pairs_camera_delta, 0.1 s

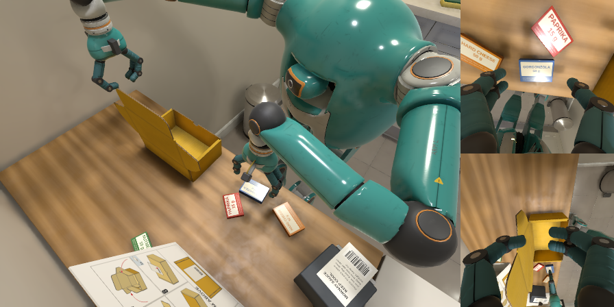R -290 -190 676, 5 63 78, 63 -63 47, 32, tips 0 -25 129, 12 24 131, -12 24 131. L 69 73 678, -2 60 80, -84 -44 31, 98, tips 0 58 146, 12 -57 146, -12 -57 147. Base. Camera 655, 1 -60 -80

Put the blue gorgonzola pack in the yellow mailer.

R: position x=+0 y=+0 z=+0 grip=-1 index index_x=+0 index_y=+0 index_z=+0 middle middle_x=+0 middle_y=-1 middle_z=-1 | L: position x=+1 y=+18 z=+25 grip=-1 thumb thumb_x=+0 thumb_y=-1 thumb_z=+0 index index_x=+0 index_y=+0 index_z=+1 middle middle_x=+0 middle_y=+0 middle_z=-1 | base forward=+0 left=+0 turn_left=+0.0
